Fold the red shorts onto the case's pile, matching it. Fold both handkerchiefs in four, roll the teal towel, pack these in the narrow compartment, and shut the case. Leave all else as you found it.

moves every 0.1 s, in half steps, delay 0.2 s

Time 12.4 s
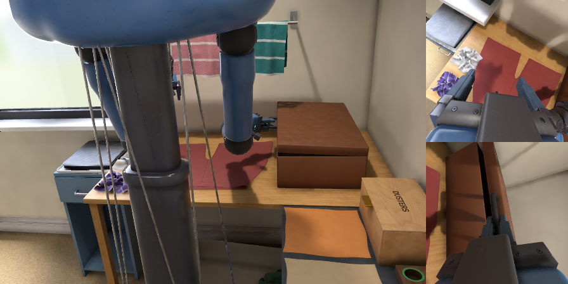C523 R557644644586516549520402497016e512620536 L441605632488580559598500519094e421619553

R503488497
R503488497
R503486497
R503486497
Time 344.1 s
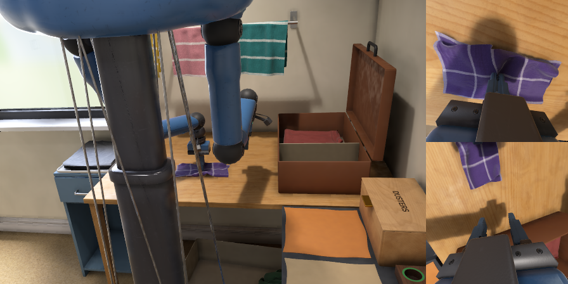C523 R522654609495595532516469594050e503617515 L472686622500600500599500485004e421610562

L499464498
L499466498
L500480500
hold
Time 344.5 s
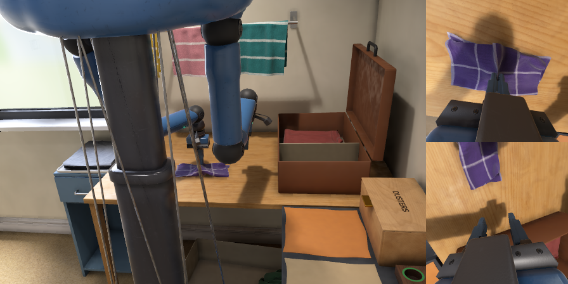C523 R522654609495595532516469594050e503617515 L471678622500600500599500485002e420611561

hold
hold
hold
L500512500
L500524500500498500500
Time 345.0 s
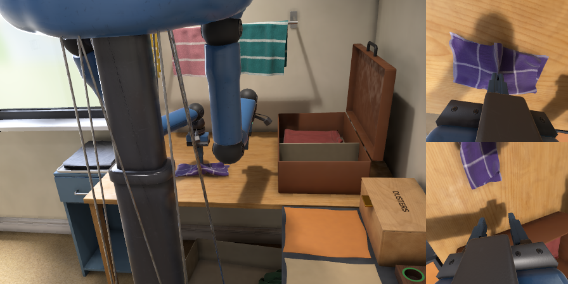C523 R522654609495595532516469594050e503617515 L471677622500600500599500485002e420611561

L499530498
L499530498
L500530500
L500526500
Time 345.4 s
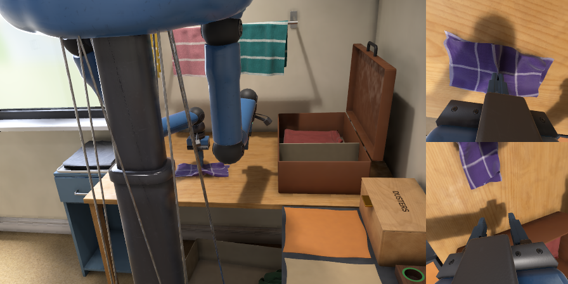C523 R522654609495595532516469594050e503617515 L471683622500600500599500486002e420610562

L499516498
hold
hold
hold
